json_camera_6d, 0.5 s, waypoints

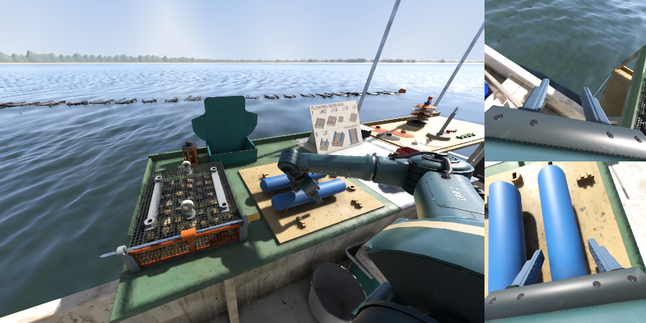R 262 119 619, 56 58 59, 33 50 -80, 78. L -581 166 283, -49 28 82, 75 -35 56, 56. Base. Head -27 32. Camera 486, 0 -85 -52
{"right": {"position": [0.262, 0.119, 0.619], "rotation": [0.758, -0.647, -0.088, 0.330, 0.496, -0.803], "gripper": 0.078}, "left": {"position": [-0.581, 0.166, 0.283], "rotation": [-0.443, -0.895, 0.041, 0.750, -0.345, 0.564], "gripper": 0.056}, "base": [0.000, 0.000, 0.000], "head": [-0.478, 0.551]}

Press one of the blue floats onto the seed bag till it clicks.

{"right": {"position": [0.262, 0.123, 0.621], "rotation": [0.758, -0.646, -0.087, 0.331, 0.496, -0.802], "gripper": 0.038}, "left": {"position": [-0.581, 0.166, 0.283], "rotation": [-0.444, -0.895, 0.041, 0.750, -0.345, 0.564], "gripper": 0.056}, "base": [0.000, 0.000, 0.000], "head": [-0.477, 0.551]}
